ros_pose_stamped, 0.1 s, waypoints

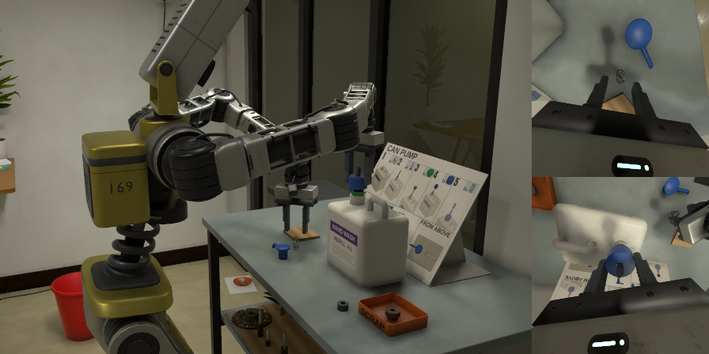R 529 23 237, 0 0 -100, -40 91 0, 46. L 434 186 64, 0 0 -100, -71 70 0, 42. Base. Camera -209 -1184 612, 36 90 -26, 93 -38 -1
right_pose: {position: {x: 0.5291, y: 0.0232, z: 0.2375}, orientation: {x: 0.207, y: -0.978, z: 0.000, w: 0.002}}
right_gripper: {position: 0.0456}
left_pose: {position: {x: 0.4335, y: 0.1860, z: 0.0644}, orientation: {x: -0.385, y: 0.923, z: -0.001, w: 0.001}}
left_gripper: {position: 0.0422}
base: {forward: 0.0000, left: 0.0000, turn_left: 0.000}

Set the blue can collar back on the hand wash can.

right_pose: {position: {x: 0.5291, y: 0.0232, z: 0.2115}, orientation: {x: 0.205, y: -0.979, z: -0.001, w: 0.002}}
right_gripper: {position: 0.0355}
left_pose: {position: {x: 0.4333, y: 0.1860, z: 0.0646}, orientation: {x: -0.388, y: 0.922, z: 0.000, w: 0.000}}
